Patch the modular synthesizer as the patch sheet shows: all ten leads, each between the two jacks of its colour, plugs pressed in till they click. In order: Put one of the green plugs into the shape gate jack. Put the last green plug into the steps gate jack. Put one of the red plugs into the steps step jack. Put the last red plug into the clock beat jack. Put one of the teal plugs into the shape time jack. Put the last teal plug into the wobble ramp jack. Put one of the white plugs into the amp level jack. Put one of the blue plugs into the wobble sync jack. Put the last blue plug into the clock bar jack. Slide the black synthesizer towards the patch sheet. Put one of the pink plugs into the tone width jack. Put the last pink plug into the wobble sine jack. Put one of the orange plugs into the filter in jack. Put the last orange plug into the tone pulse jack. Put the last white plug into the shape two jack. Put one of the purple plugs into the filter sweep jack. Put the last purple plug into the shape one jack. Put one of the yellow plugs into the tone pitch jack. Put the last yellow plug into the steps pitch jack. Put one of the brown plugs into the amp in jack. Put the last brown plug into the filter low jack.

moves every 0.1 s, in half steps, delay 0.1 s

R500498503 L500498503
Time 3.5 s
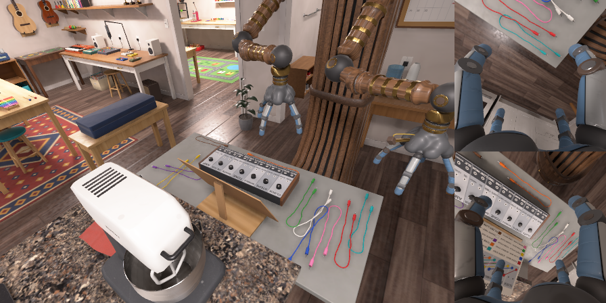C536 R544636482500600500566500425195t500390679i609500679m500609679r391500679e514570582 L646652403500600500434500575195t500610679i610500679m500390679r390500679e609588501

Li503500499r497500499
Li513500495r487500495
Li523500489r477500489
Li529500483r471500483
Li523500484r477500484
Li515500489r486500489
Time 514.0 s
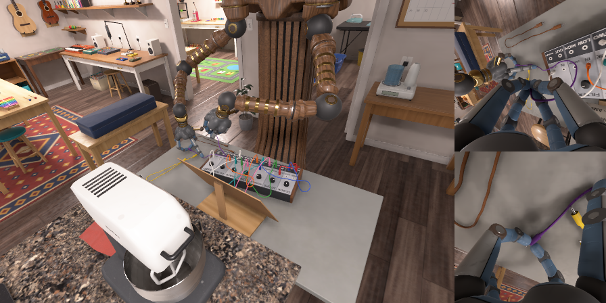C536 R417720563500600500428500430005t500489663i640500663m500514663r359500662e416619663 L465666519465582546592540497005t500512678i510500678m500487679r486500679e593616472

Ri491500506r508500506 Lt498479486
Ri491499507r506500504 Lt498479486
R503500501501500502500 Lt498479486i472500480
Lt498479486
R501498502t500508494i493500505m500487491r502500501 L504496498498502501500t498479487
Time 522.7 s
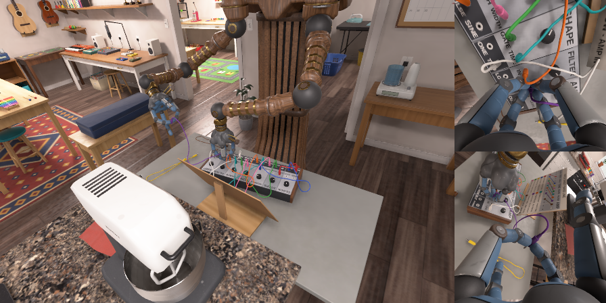C536 R414646519550557435421500439003t500490662i622500675m500513663r384500677e417622662 L478700510500600500499500400011t500515677i513500678m501484678r483500679e570600470

Lt500518501i521500500m499482500r483500500
Lt500514501i517500501m499485501r486500501
Lm500491501
hold
hold
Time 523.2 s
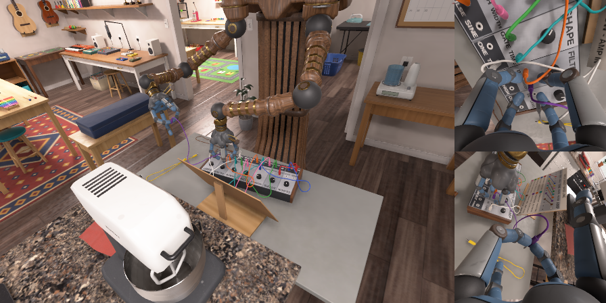C536 R414646520550557435421499439003t500490662i622500675m500513663r384500677e417622662 L478700510500600500499500400050t500535678i536500678m500465679r465500679e570600470

L502498499
L502496499
L503494501
L503490501
L503482501
L503466501
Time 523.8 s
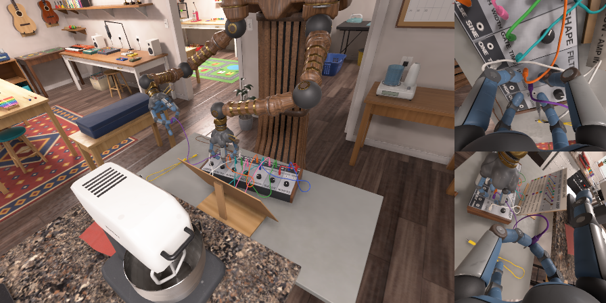C536 R414646520550557435421499439003t500490662i622500675m500513663r384500677e417622662 L477699509500600500499500400051t500535678i536500678m500465679r464500679e570599469

L503434501
L502408499502494504500e507460483
L499394498507480505500e519460479
L494388496514466506500e524466481
L486386494519456506500
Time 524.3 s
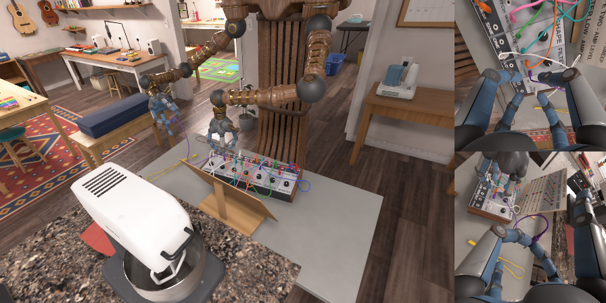C536 R414646520550557435421499439003t500490662i622500675m500513663r384500677e417622662 L477677509497600503510503401051t500535678i536500678m500465679r464500679e575590464

L475388490520450508500
L466394490521450507500
L461396488525450505500e500482496
L453398486527450505500
L449400483526452503500
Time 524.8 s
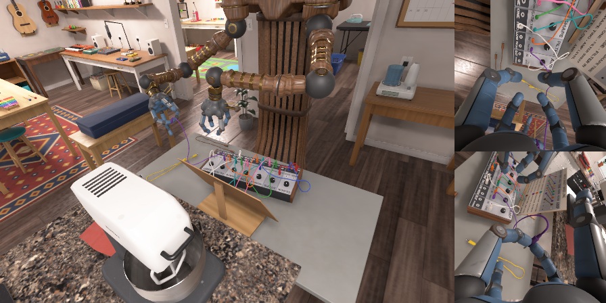C536 R414646520550557435421499439003t500490662i622500675m500513663r384500677e417622662 L467647507485597519552524418051t500535678i536500678m500465679r464500679e577585462

L445402485527452500500e475482504
L440406483529452499500e469476504
L435412481529454499500e462480508
L428418480530454498500e453482512
L420424479531456496500e442480518
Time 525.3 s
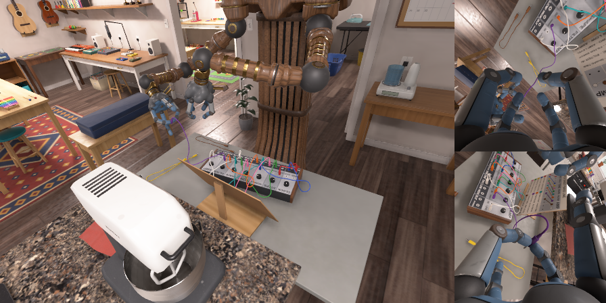C536 R414646519550557435421499439003t500490662i622500675m500513663r384500677e417622662 L450621502474590534582539458051t500535678i536499678m500465679r464500679e568579464

L419442485530458496500e439486521
L422472496527464496500e444502526
L436498507521472496500e450510525
L464516513511486499500e470514517
L484530517
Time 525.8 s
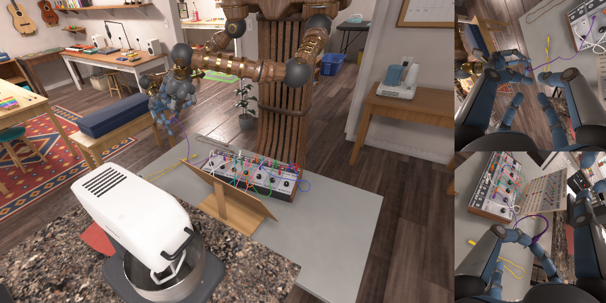C536 R414646520550557435421500439003t500490662i622500675m500513663r384500677e417622662 L429612501466582546592540497051t500535678i536499678m500465679r464500679e555577470

L486544525
L479556535
L472568543
L469574545e469532527
L471568541e470526526
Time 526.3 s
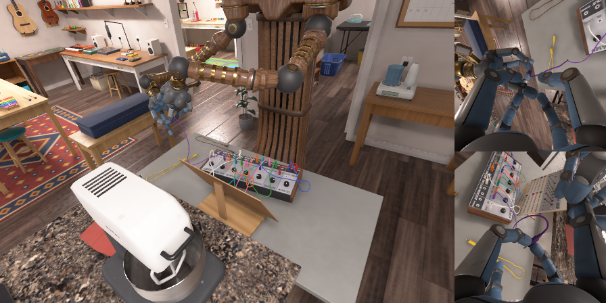C536 R414646520550557435421499439003t500490662i622500675m500513663r384500677e417622662 L422627510466582546591540497051t500535678i536499678m500465679r464500679e549586475

L478556533
L486542525
L494524514
L499508507
hold
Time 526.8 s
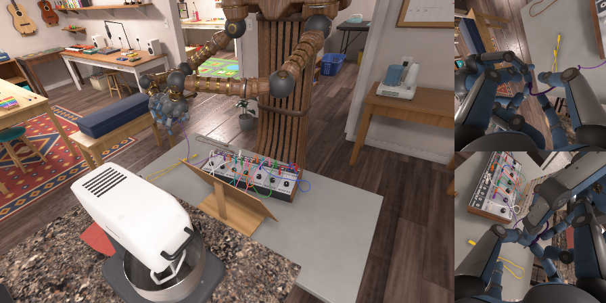C536 R414646520550557435421499439003t500490662i622500675m500513663r384500677e417622662 L416640517465582546591540497051t500535678i536500678m500465679r464500679e545591479

hold
hold
Lt500497501i497500501m500505500r505500500
Lt500496501i496500501
Lt500496500m500505500r506500500
Lt500494500i494500500m500505500r506500500
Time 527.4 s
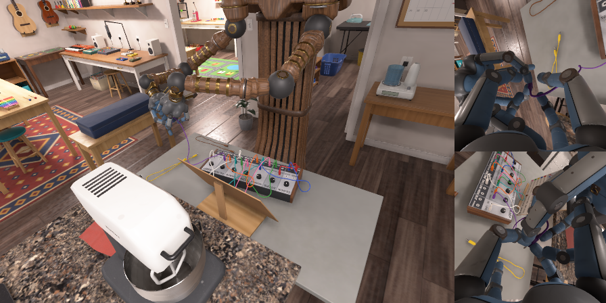C536 R414646520550557435421499439003t500490662i622500675m500513663r384500677e417622662 L416640517465582546591541497044t500532679i534500679m500468679r468500679e545591479

Lt500494500i494500500m500505500r506500500
Li494500500m500505500r506500500
Lt500494500i494501500m500506500r506500500
Lt500494500i494501500m500506500r506500500
Lt500494500i493500500m500506500r506500500
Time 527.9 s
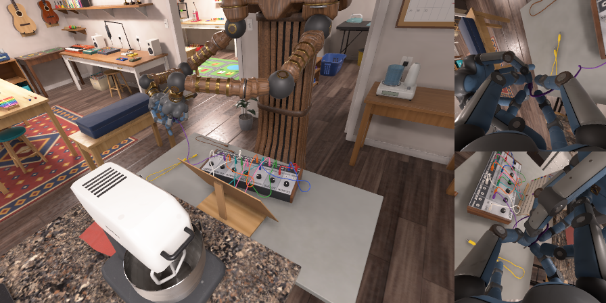C536 R414646520550557435421499439003t500490662i622500675m500513663r384500677e417622662 L416640517465582546591541497029t500524679i526500680m500475679r476500679e545591479

Lt500494499i493500499m500506499r506500499
Lt500494499i493500499m500506499r506500499
Lt500495500i493500500m500506500r506500500
Lt500496500i495500500m500505500r505500500
Lt500496500i494500500m500505500r505500500
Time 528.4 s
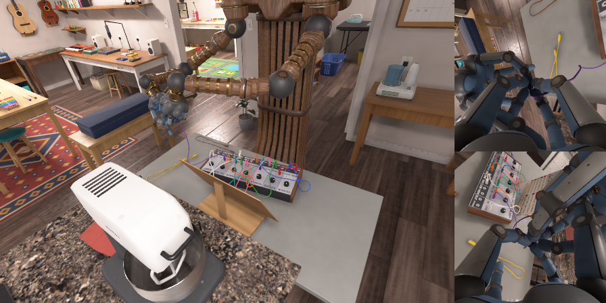C536 R414646520550557435421499439003t500490662i622500675m500513663r384500677e417622662 L416640517465582546591541497012t500515679i517500680m500483679r484500679e545591479

Lt500495500i493500499m500506500r501500499
Lt500495500i494500499m500501499r500500499
Lt500497498i494500497m500506497r507500497
Lt500494496i490500494m500511494r512500495
Lm500511495
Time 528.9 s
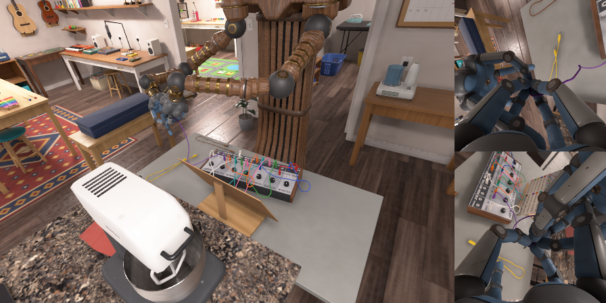C536 R414646520550557435421499439003t500490662i622500675m499513663r384500677e417622662 L416640517465582546591541497004t500511678i511500679m500487679r487500679e545591479

hold
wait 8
Lr510500495
Lt500501499i499500498m500502497r503500497
Lt500511500i511500500m500490499r491500499
Lt500517501i518500500m500484500r484500500
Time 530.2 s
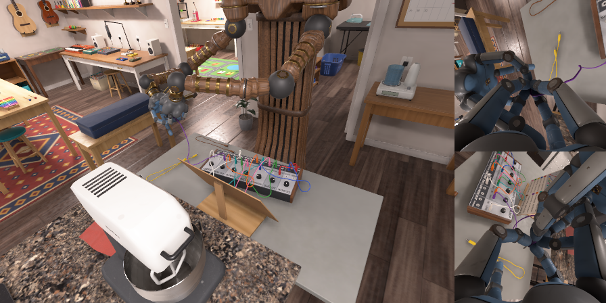C536 R414646520550557435421499439003t500490662i622500675m499513663r384500677e417622662 L416640517465582546591541497006t500513678i512500678m500487678r487500678e545591479

Lt500516501i519500501m500483501r483500500
R503498501502500499500 Li512500501r488500501
Lm500495501r495500501
hold
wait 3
Lt500497500i497500500m500504500r504500500
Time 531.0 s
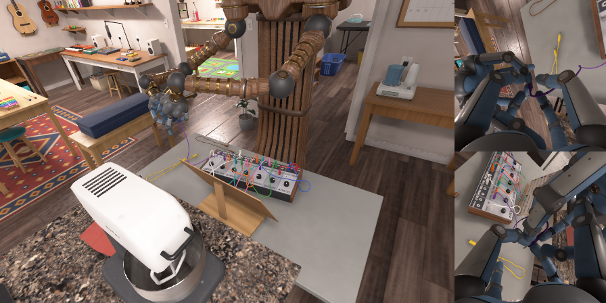C536 R414646520550558435421500439003t500490662i622500675m499513663r384500677e417622662 L416640517465582546591541497038t500529679i529500679m500471679r471500679e545591479

R504498500 L503500501t500495500i496500500m500505500r506500500
Li496500500m500505500
Lt500495500i495500500m500506499r506500499
Lt500496500i495500500m500506499r506500499
Lt500496500i495500500m500505500r505500500
Lt500495500i495500500m500504500r505500500
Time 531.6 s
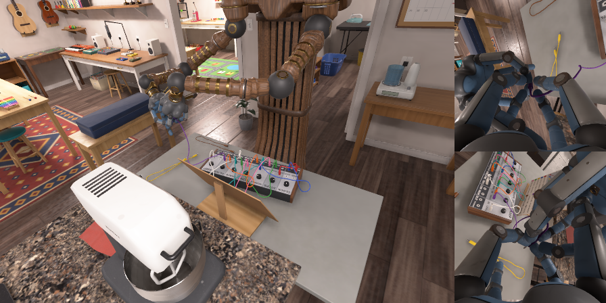C536 R414646519550558435421500439003t500490662i622500675m499513663r384500677e417622661 L416640517465582546591541497023t500522679i523500679m500479678r479500679e545591479

Lt500495500i495500500m500504500r505500500
Lt500495500i494500500m500505500r505500500
Lt500495500i494500499m500505500r505500500
Lt500495500i493500499m500505500r503500500
Lt500495500i494500499m500505500r500500499
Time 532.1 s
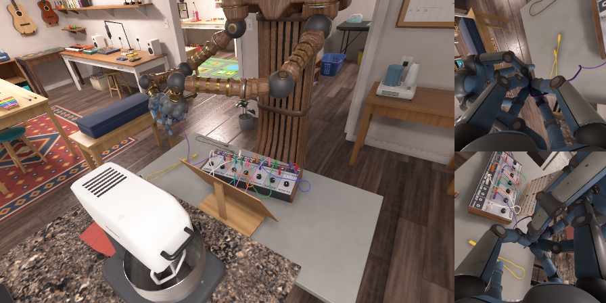C536 R414646519550558435421500439003t500490662i622500675m499513663r384500677e417622662 L416640517465582546591541497010t500514679i517500679m500485679r485500680e545591479

Lt500497500i495500500m500501500
Lt500500499i495500499m500500499
Lt500501499i496500500
Lt500493496i492500495m500511494r508500496
Lm500511495
hold
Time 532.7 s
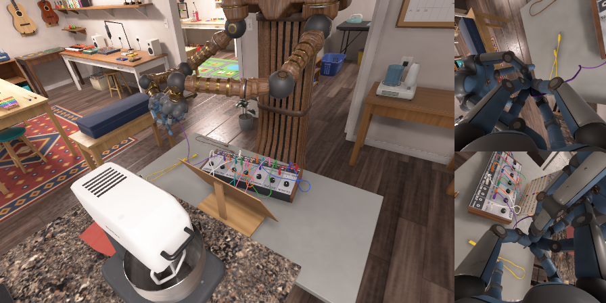C536 R414646519550558435421500439003t500490662i622500675m499513663r384500677e417622661 L416640517465582546591541497005t500512678i511500679m500487678r486500678e545591479

hold
hold
Li496499498
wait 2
Lt500497499i498500499m500504498r503500499
Lt500501500i499500500m499500500r499500500
Li501500500m500499500
Rt500522479m501464460 Lt500502500i502500500m500498500r498500500
L503500501t500502500i503500500m500498500r498500500
Lt500503500i503500500m500497500r497500500
Lt500511500i511500500m500490500r491500500
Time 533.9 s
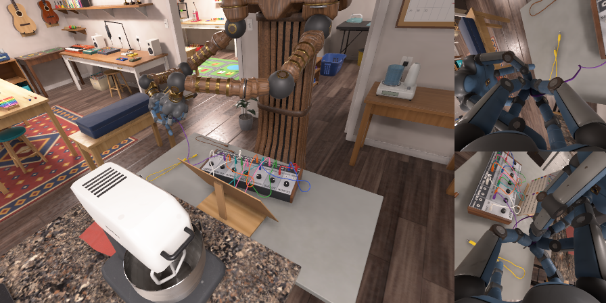C536 R414646519550558435421500439003t500490662i622500675m499513663r384500677e417622661 L416640517465582546591541497008t500513679i512501678m501485679r484501678e545591479

Lt500518499i519499500m499483499r485500500
Lt500513500i516499501m499486500r488500501
Li509500501m500492500r493500501
Li502500501m500498501
hold
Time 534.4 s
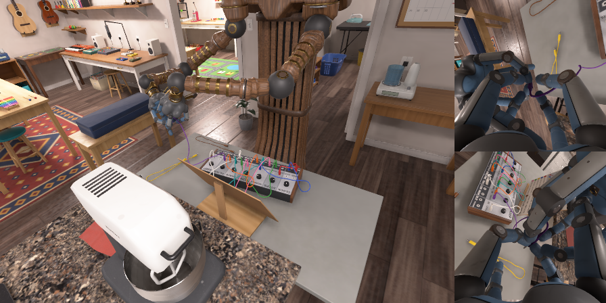C536 R415646519550558435421500439003t500490663i622500675m499513663r384500677e417622661 L416640517465582546591541497039t500529679i529500679m500471679r471501679e545591479

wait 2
Lt500495500i495500500m500505500r504499500
L504500503
Li495500500m500505500r504500500
Lt500495500i495500500m500505500r505500500
Li495500500m500505500
Lt500496500i494500500m500505500r505500500
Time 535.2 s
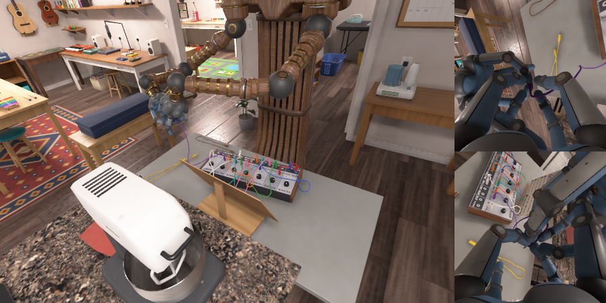C536 R414646519550558435421500439003t500490663i622500675m499513663r384500677e417622661 L416640517465582546591541497027t500523679i524500679m500477679r476500679e545591479

Lt500495500i494500499m500506500r505500500
Li493500499m500506500r505500500
Lt500495500i492500499m500506500r505500500
Lt500495500i493500499m500507499r505500500
Lt500495500i493500499m500507499r505500500
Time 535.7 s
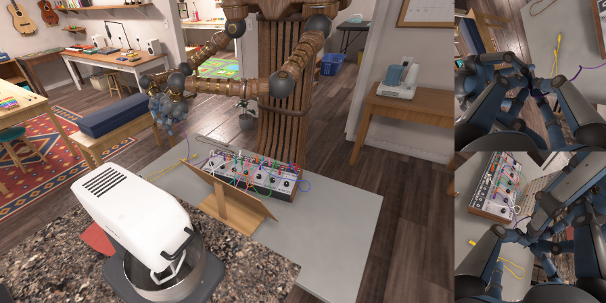C536 R415646519550558435421500439003t500490663i622500675m499513663r384500677e417622661 L416640517465582546591541497013t500516679i518500680m500484680r483500679e545591479

Lt500495500i492500498m500507499r501500499
Lt500500499i493500499m500501499r500500499
Lt500501499i494500499
Lt500498499i498500499m500504498r501500500
Lt500486493i482500488m500521488r518500490
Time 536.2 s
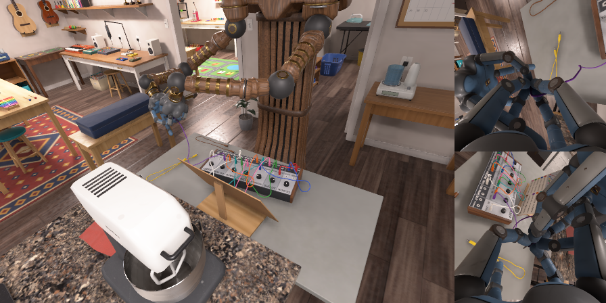C536 R414646519550558435421500439003t500490663i622500675m499513663r384500677e417622661 L416640517465582546591541497009t500514679i512500680m500486680r484500679e545591479

Lt500475485i467500475m500536475r533500477
Lt500475483i465500473m500537472r534500475
Lt500481487i473500480m499530479r527500481
Lt500480487i473500480m499530479
Rt500499498i509500494m501488489r506500502 Li472500479m499531478r529500480
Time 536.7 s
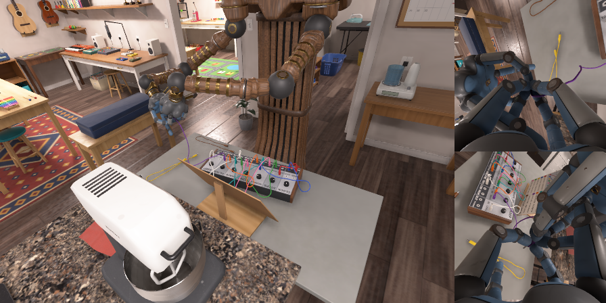C536 R414646519550558435421500439003t500490663i622500675m499513663r384500677e417622661 L416640517465582546591541497000t500510678i508500677m501491678r487500677e545591479

Rt500489507i507500496m500514505 Lt500479486i471500478m499532477r530500479
Rt500485508m501519511 Lt500478485i470500477m499533475r530500478
Rt500485507i503500498m502519511 L503500501t500477484i469500475m499533474r531500476
Rt500497503i500499500m501509507 Lm499534473r532500476
Rt500504500i498499501m500499503 Lt500476483i468500474m499535472r533500475
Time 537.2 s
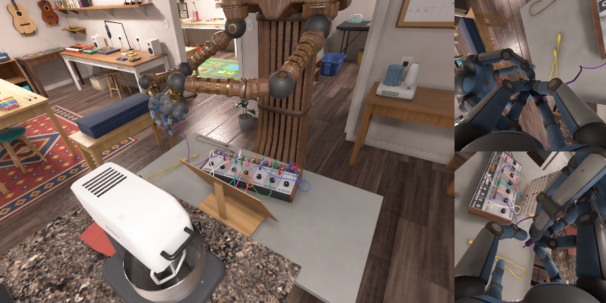C536 R414646519550558435421500439035t500474670i625501674m500529672r390500679e417622661 L416640517465582546591541497000t500510678i508500677m501491678r488500677e545591479

Rt500507500i497499501m500494502 Li467499473m499536471r534500474
Rt500503501i498500500m500495502 Lt500475482i466499472m499537470r535500473
Rt500499504i497500501m500498503 Lt500474481i465499471m499538469r536500472
Rt500495506i493500502m500501504 Li464500470m499538468r536500471
Rt500493506i491500503m500502503 Lt500473480i464500469m499539467r537500470
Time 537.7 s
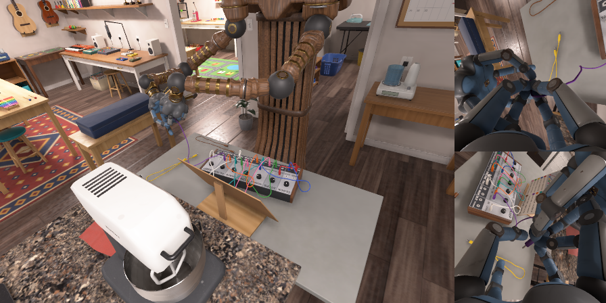C536 R415646519550558435421500439027t500479673i621500675m500526676r390500679e417622661 L416640517465582546591541497000t500510678i507500677m501491678r488500677e545591479

Ri491500503 Li463500468m499540466r538500469
Rt500497502i494500502 Lt500472479i462499467m499541465r539500468
R503500501t500485497i533500480m500494484r464500478
R502504504t500490490
R502508504t500496485
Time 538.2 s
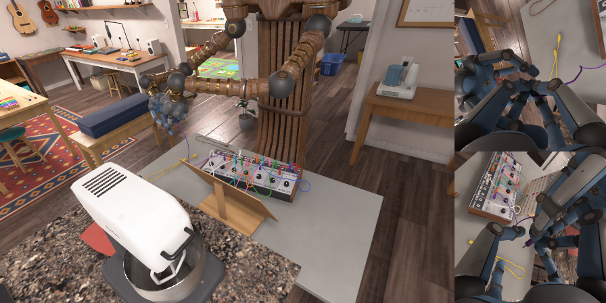C536 R414646520550558435421500439036t500466677i626500672m500522671r373500671e417622662 L416640517465582546591541497000t500510678i507501677m501491678r488500677e545591479

R502504504t500504488m500501496
R501500502t500509494
hold
R503496501t500507499
Rt500506500
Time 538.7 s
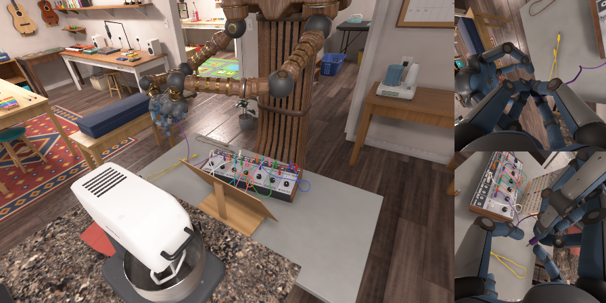C536 R414648520550558436421500439030t500472663i636500666m500522663r354500657e418623662 L416640517466582545591540497000t500510678i507501677m501491678r488500677e545591479

Rt500503499i509500492m500496498r501500501
Rt500502500i510500491m500497500r499500500
Rt500505500m500496500
Ri510500492m500497501
Rt500505500m500496500r501500501
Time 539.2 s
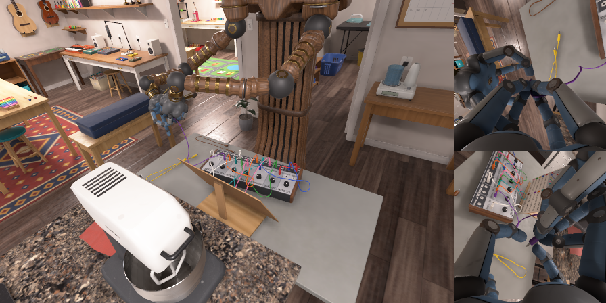C536 R414648520550558436421500439020t500479663i636500665m500519662r354500657e418623662 L416640517466582545591540497000t500510678i507501677m501491678r488500677e545591479

Rt500505500m500495500
Rt500505500m500495500
Rt500505500m500495500
Rt500505500m500501500
Rt500505500
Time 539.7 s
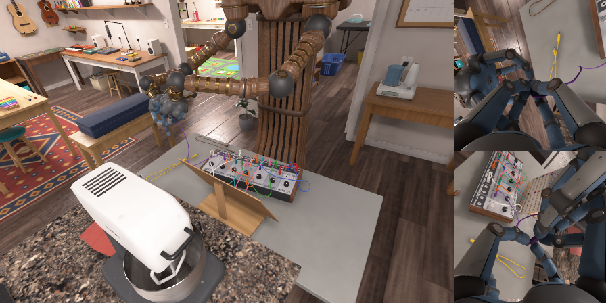C536 R414648520549559436421500439008t500486663i636500665m500514664r354500658e418622662 L416640517466582545592540496000t500510678i507500677m501491678r488500677e545590479

Rt500501498i509500493m500496497
Rt500501497i504500497m500491495r503500503
Rt500502496i497500502m500488493r508500507
Ri495500503m500491494r509500508
Ri492500505m500493496r509500507
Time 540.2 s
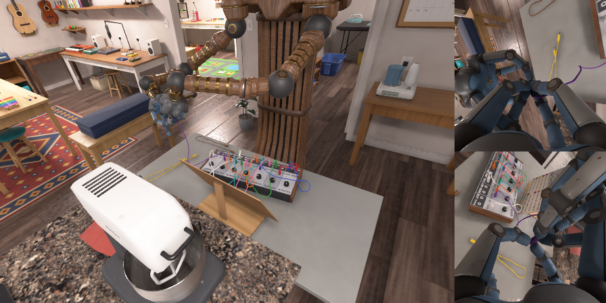C536 R414648520550558436421500439005t500487662i634500667m499512662r359500662e418623662 L416640517466582545592540497000t500510677i507500677m501491678r488500677e545591479

Ri492500505m501494496r509500506
Ri492500505r507500505
Rt500504497i492500505m502493495r508500505
Ri493500504r508500505
hold
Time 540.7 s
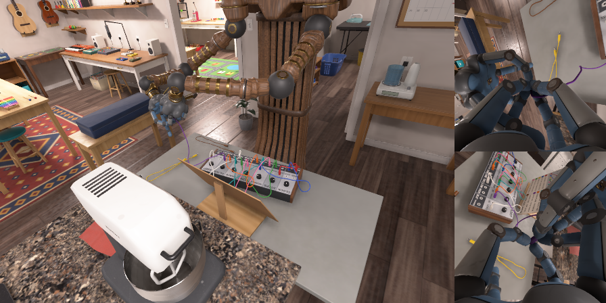C536 R414648520550558435421500439005t500487662i623500674m499512662r371500671e418623662 L416640517465582546591540497000t500510677i507500677m501491678r488500677e545591479

Rr506500503
hold
Ri499500500r504500502
Rr504500502
Rt500503498m501495497r502500501
Rt500501499i501500500m500499499r499500500
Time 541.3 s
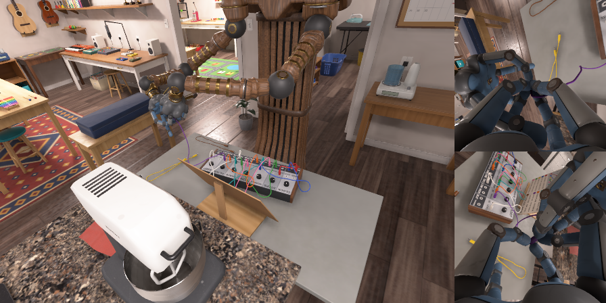C536 R414648520550558435421500439005t500487662i619500676m499512662r381500676e418623662 L416640517465582546591541497000t500510677i507500677m501491678r488500677e545591479

Rt500499500m500501500r498500499
Rt500498500m500502500
Rt500497500m500502500
Rt500497500m501502500
Rm501502500
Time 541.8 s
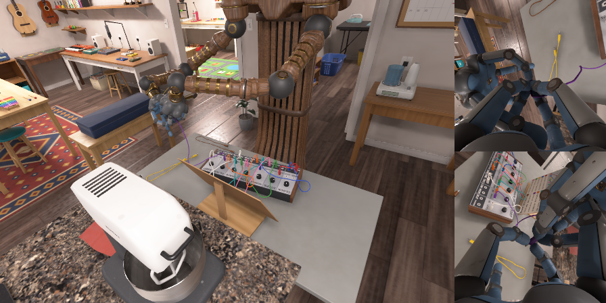C536 R414648520550558435421500439010t500485662i620500676m499515662r379500675e418623662 L416640517465582546591541497000t500510677i507500677m501491678r488500677e545591479

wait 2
Ri503500498m500501500r497500498
Rt500500501i514500492r486500492
R504494500t500499501i520500487r484500490
Ri519500487r485500489
Ri513500490m501501500r489500491
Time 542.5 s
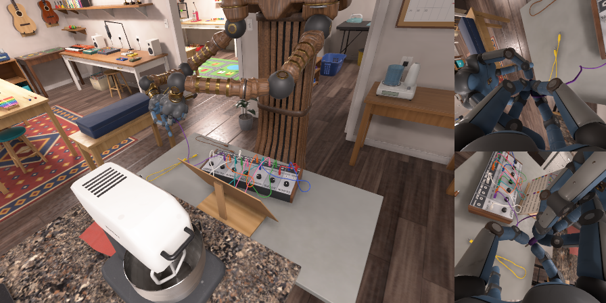C536 R414648520550558435421500439014t500483662i632500669m499516662r365500667e418623662 L416640517465582546591541497000t500510677i507500677m501491678r488500677e545591479

Ri512500490r489500491
Ri514500488
Ri515500487r495500496
Rt500504500i512500489m500496500r497500497
Rt500505500i511500491
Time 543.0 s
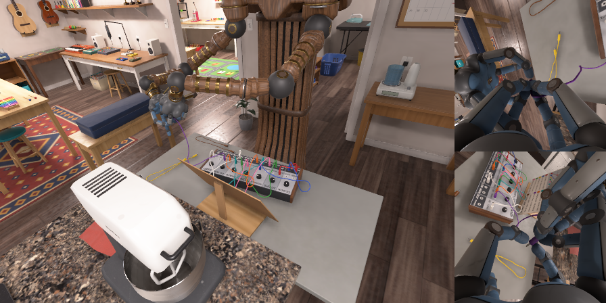C536 R414648520550558436421500439015t500483663i636500666m500517663r355500659e418623662 L416640517465582545591540497000t500510677i507500677m501491678r488500677e545591479

Rm500495500
R504494500t500505500i510500492m500501500
Rt500505500m500501500
Rt500501498i509500492m500496497r501500501
Rt500502496i504500497m500490494r507500506
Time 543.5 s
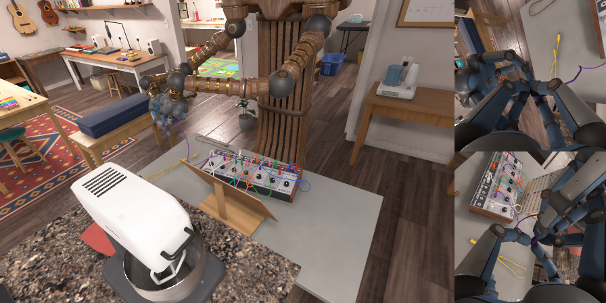C536 R414648520550558436421500439007t500490663i635501666m500516664r354500657e418623662 L416640517465582545591540497000t500510677i507500677m501491678r488500677e545591479

Rt500504495i496499502m500487491
Rt500503497i492500505m500491494r508500506
Rt500504497i492500505r508500506
Rt500505497i492500505m502491494r508500506
Ri492500505r508500505
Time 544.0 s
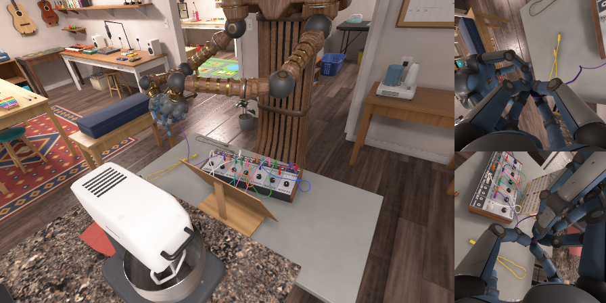C536 R414647520550558435421500439005t500489662i628500671m498513662r364500665e418623662 L416640517465582546591541497000t500510677i507500677m501491678r488500677e545591479

Ri491500504r508500505
Rt500505496i493500504r508500505
Ri494500503m503490493r508500505
Rr509500505
hold
